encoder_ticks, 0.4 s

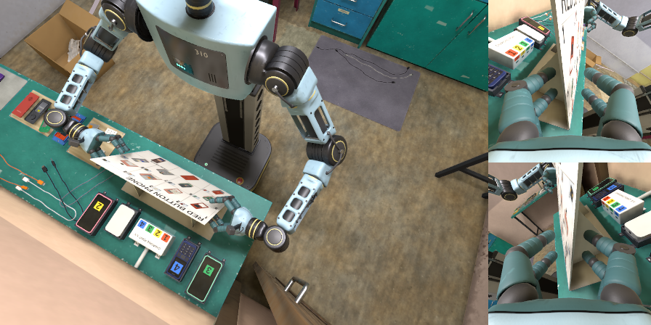R joints 0 46 -9 95 118 -78 29, 408 -188 964, 3 95 -30, 87 -17 -46, 40, tips 19 -28 131, 19 28 131, -19 28 131, -19 -28 131. L joints 4 44 -10 91 117 -82 29, 417 191 966, 0 -95 -30, -88 -15 46, 39, tips 19 28 131, 19 -28 131, -19 -28 131, -19 28 131. Torso joints 774. Base. Camera 480 335 1774, -29 -15 -95, -45 89 -1
2049,2569,1943,3125,3390,1162,2383,40,19,-28,131,19,28,131,-19,28,131,-19,-28,131,2098,2553,1930,3083,3378,1119,2379,39,19,28,131,19,-28,131,-19,-28,131,-19,28,131,774,0,0,2048

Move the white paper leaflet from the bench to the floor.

2040,2559,1931,3134,3377,1179,2380,40,19,-28,131,19,28,131,-19,28,131,-19,-28,131,2092,2540,1917,3083,3368,1124,2366,39,19,27,131,19,-28,131,-19,-28,131,-19,28,131,774,0,0,2048
